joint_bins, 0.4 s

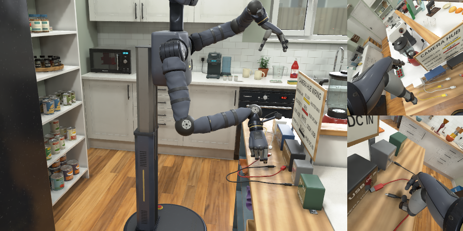R joints 12 22 -17 98 -14 -102 104, 503 -358 32, 21 0 -98, 0 -100 0, 7, tips 17 31 106, 18 63 108, 7 43 74, -10 40 66, -22 40 59. L joints 111 19 -78 95 75 -97 73, 537 9 477, 0 0 -100, -100 0 0, 96, tips 15 12 123, 21 -106 124, 4 -106 125, -13 -107 122, -28 -104 102. Torso joints 874. Base. Camera 310 -1582 607, -16 94 -30, 99 17 1

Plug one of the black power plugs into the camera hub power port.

115 133 130 141 127 147 134 21 128 128 128 128 128 128 128 128 128 128 128 128 128 128 128 128 128 128 128 128 128 128 255 128 128 128 128 128 128 128 128 128 128 128 128 128 128 128 128 128 128 128
